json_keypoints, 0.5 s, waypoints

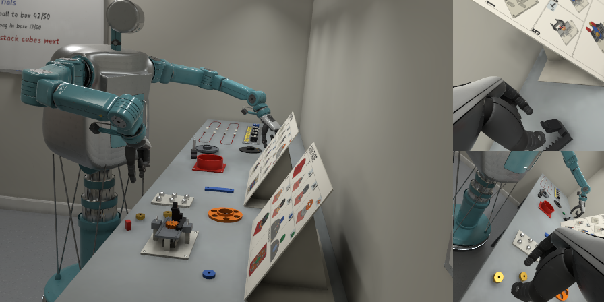R 472 -396 144, 0 0 -100, -18 98 0, 20, tips 15 22 124, 15 72 126, 7 43 74. L 570 440 86, 0 0 -100, -97 23 0, 20, tips 15 -22 124, 15 -71 125, 6 -44 74. Base. Camera 1184 -1386 533, -40 88 -24, 90 43 7
{"right": {"points": [471.6, -395.9, 263.7, 475.1, -415.4, 143.6, 467.9, -375.7, 143.8], "thumb": [14.8, 22.2, 124.4], "index": [14.8, 71.8, 125.7], "middle": [6.6, 43.2, 73.8]}, "left": {"points": [569.3, 439.9, 205.8, 550.2, 444.6, 85.8, 589.3, 435.3, 85.9], "thumb": [14.8, -22.4, 124.3], "index": [15.5, -71.4, 125.0], "middle": [6.3, -43.7, 74.5]}, "base": [0.0, 0.0, 0.000]}

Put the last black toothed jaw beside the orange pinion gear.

{"right": {"points": [471.9, -396.0, 263.4, 475.3, -415.4, 143.3, 468.2, -375.9, 143.5], "thumb": [14.7, 22.4, 124.4], "index": [14.7, 71.6, 125.7], "middle": [6.5, 43.9, 73.3]}, "left": {"points": [570.9, 434.8, 163.3, 551.6, 439.4, 43.2, 591.1, 430.4, 43.3], "thumb": [14.9, -22.0, 124.3], "index": [15.3, -71.5, 125.5], "middle": [6.3, -43.7, 74.6]}, "base": [0.1, -0.2, 0.000]}
